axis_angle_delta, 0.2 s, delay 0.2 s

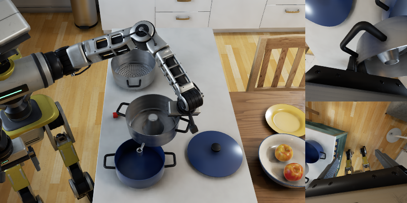R 397 -72 296, 0 0 -100, 0 -100 0, 110. L 353 514 156, -46 13 -88, -42 -91 9, 5. Base. Camera 976 14 1083, -58 36 -73, 53 85 0

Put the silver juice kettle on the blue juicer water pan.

right position: 0.0 0.0 0.0; rotation: 0.96 0.30 -0.01 0.1
left position: 2.5 -6.6 -0.2; rotation: -0.06 0.02 1.00 15.8; gripper: 0.0
base: 0.0 0.0 0.0
